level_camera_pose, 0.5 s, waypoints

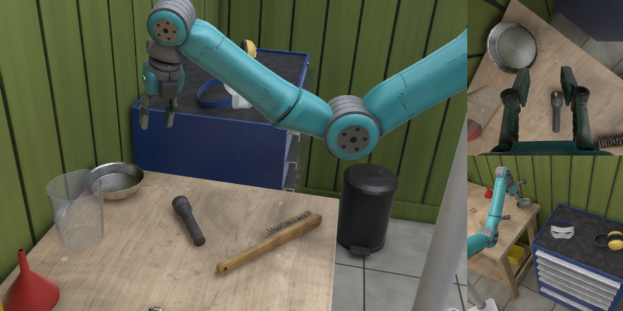R -147 455 954, -19 95 24, 91 8 41, 40. Camera 626, 2 49 87, 100 -3 0
R463614489481595524591508541040

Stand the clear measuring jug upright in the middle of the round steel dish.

R446615442492599513595504531040
